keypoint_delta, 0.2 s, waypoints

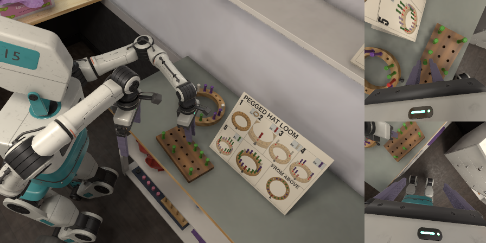R -105 862 599, 0 100 0, -19 0 -98, 128. L 120 1097 773, 16 99 -7, -37 0 -93, 27. Base. Camera 1178, 6 79 61, 100 -8 0

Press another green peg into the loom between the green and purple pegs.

R500500500 L501519500499501501500500500 B500500500
